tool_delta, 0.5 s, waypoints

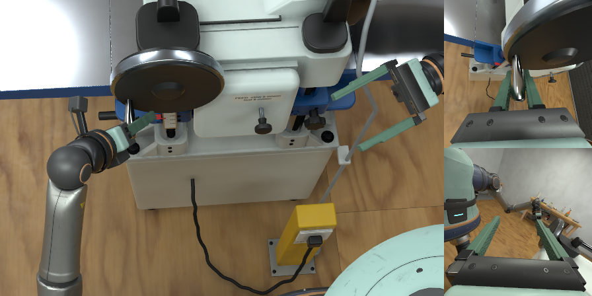R 249 995 447, -87 7 -49, -48 -34 81, 80. L -99 1156 512, 43 63 64, 79 -61 7, 24. Camera 2117, 4 93 37, 100 -4 0

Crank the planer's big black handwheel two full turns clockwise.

R500499500500500500500 L539591443500501500477
